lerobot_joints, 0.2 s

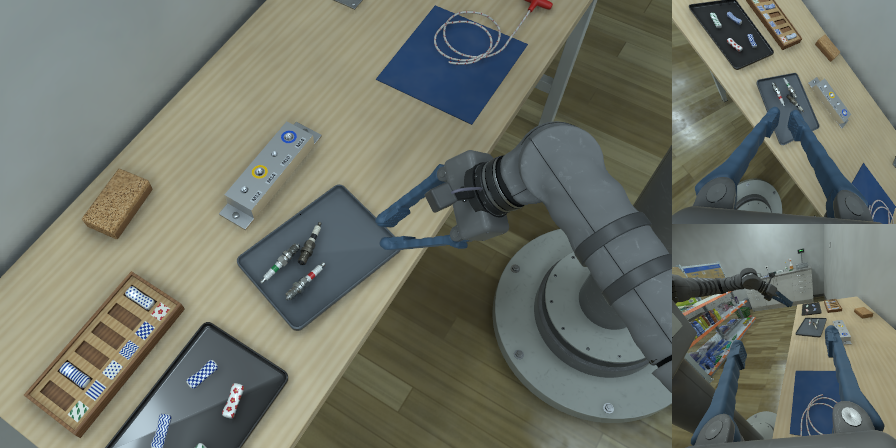R joints -4 29 38 135 -99 105 -67, 352 -240 309, 35 92 -16, 93 -36 -4, 124. L joints 67 63 -73 129 -164 85 61, 566 253 186, 70 -6 -72, 17 -95 25, 14. Camera 589 689 990, 6 -49 -87, -100 -2 -5
{"right_j1.pos": -4.4, "right_j2.pos": 28.7, "right_j3.pos": 37.8, "right_j4.pos": 135.0, "right_j5.pos": -99.1, "right_j6.pos": 104.9, "right_j7.pos": -67.2, "right_grip.pos": 100, "left_j1.pos": 67.3, "left_j2.pos": 63.0, "left_j3.pos": -73.2, "left_j4.pos": 129.1, "left_j5.pos": -164.1, "left_j6.pos": 85.4, "left_j7.pos": 60.6, "left_grip.pos": 12}

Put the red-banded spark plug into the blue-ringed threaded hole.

{"right_j1.pos": -4.4, "right_j2.pos": 28.7, "right_j3.pos": 37.9, "right_j4.pos": 135.0, "right_j5.pos": -99.0, "right_j6.pos": 104.9, "right_j7.pos": -67.3, "right_grip.pos": 100, "left_j1.pos": 80.3, "left_j2.pos": 59.5, "left_j3.pos": -88.6, "left_j4.pos": 126.0, "left_j5.pos": -164.2, "left_j6.pos": 87.2, "left_j7.pos": 68.7, "left_grip.pos": 12}
